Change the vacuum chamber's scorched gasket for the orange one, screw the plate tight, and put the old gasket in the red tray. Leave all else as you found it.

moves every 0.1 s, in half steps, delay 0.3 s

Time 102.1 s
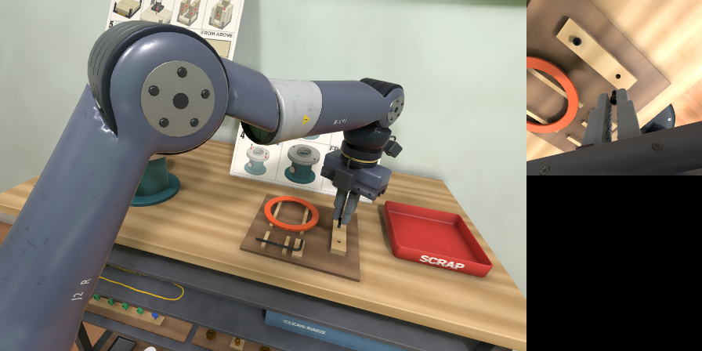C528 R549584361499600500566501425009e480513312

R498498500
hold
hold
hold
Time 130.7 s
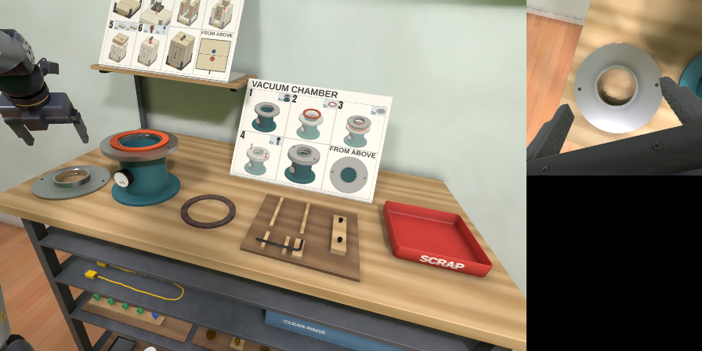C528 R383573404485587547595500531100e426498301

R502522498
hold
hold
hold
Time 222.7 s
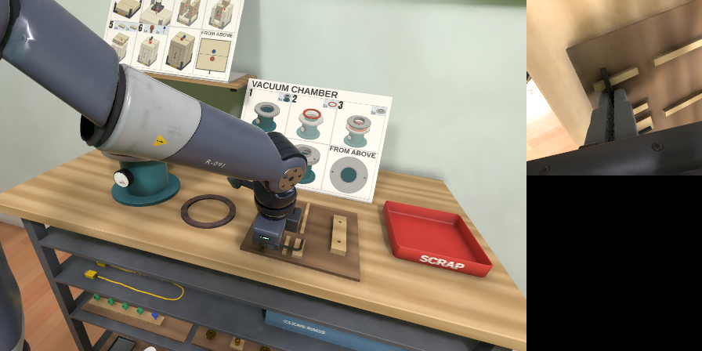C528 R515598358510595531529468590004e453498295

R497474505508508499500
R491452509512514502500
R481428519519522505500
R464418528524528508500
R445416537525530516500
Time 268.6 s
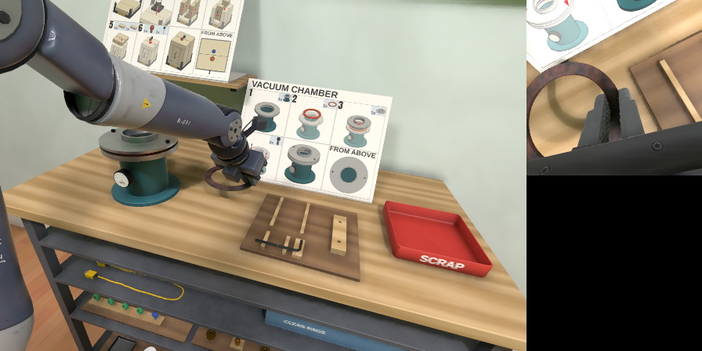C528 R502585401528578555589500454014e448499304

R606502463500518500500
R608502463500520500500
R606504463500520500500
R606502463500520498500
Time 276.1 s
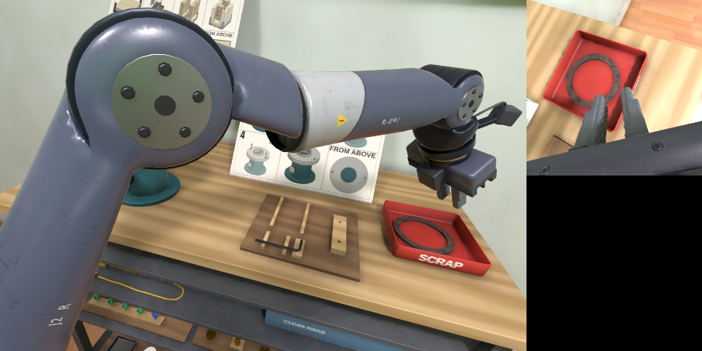C528 R592562354556579525541500409019e482512303

hold
hold
hold
hold
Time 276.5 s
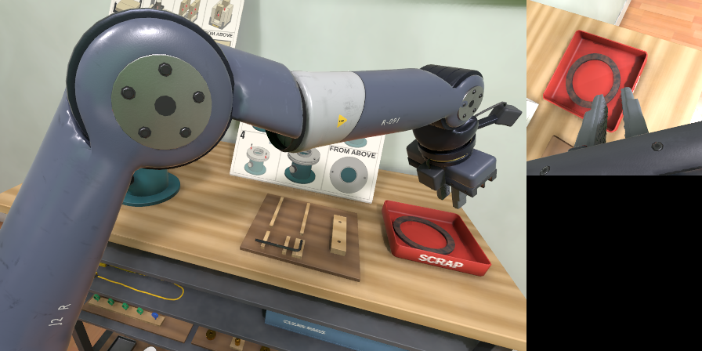C528 R592562354556579525541500409019e482512303

done
